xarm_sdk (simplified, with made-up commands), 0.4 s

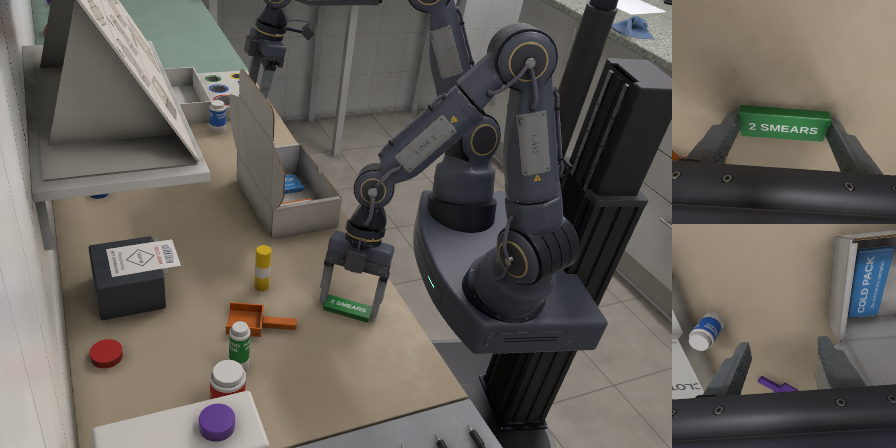R 532 -342 182, 17 5 -98, -28 96 0, 65. L 384 194 18, 13 29 -95, -91 42 0, 85. Base. Camera 618 1041 826, -18 -79 -59, -98 14 11
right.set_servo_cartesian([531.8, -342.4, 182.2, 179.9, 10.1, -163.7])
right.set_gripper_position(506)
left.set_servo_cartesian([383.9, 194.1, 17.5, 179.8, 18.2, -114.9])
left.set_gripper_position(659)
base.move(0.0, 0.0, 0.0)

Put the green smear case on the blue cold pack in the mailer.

right.set_servo_cartesian([531.9, -342.5, 182.2, 179.9, 10.1, -163.7])
left.set_servo_cartesian([384.2, 192.9, 44.1, 179.7, 18.2, -114.9])
left.set_gripper_position(608)
base.move(-0.1, 0.0, 0.0)
